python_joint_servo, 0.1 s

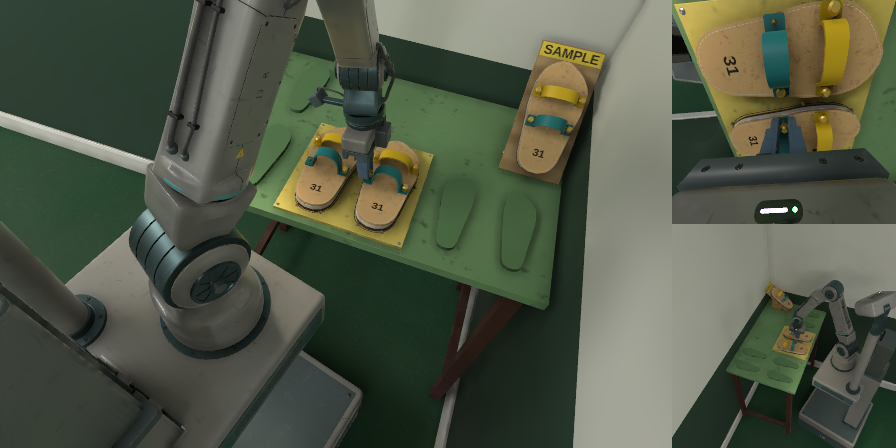R joints 17 22 17 130 -27 29 -81, 438 -40 59, 3 -11 -99, 98 22 0, 11. Torso joints 479. Base. Camera -94 -294 700, 50 29 -82, 55 -84 3
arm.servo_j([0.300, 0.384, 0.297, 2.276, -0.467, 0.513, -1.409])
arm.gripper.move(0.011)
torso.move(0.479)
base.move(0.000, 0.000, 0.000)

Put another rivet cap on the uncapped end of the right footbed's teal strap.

arm.servo_j([0.286, 0.403, 0.282, 2.280, -0.487, 0.491, -1.389])
arm.gripper.move(0.000)
